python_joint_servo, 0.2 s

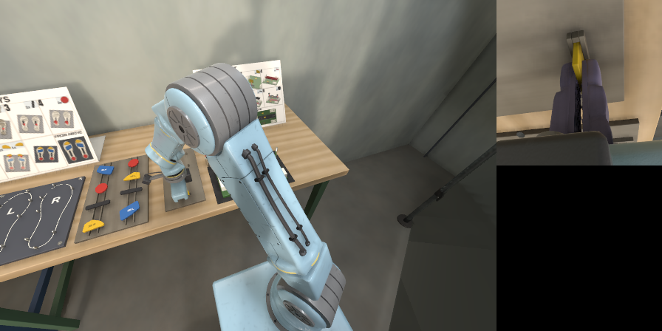R joints -34 29 -4 111 -10 48 106, 462 241 897, 0 0 -100, -100 -1 0, 3. Torso joints 460. Camera 15 158 1448, 65 -23 -73, -34 -94 0
arm.servo_j([-0.593, 0.501, -0.068, 1.930, -0.172, 0.831, 1.843])
arm.gripper.move(0.003)
torso.move(0.460)

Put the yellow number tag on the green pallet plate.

arm.servo_j([-0.592, 0.486, -0.068, 1.926, -0.181, 0.854, 1.829])
arm.gripper.move(0.000)
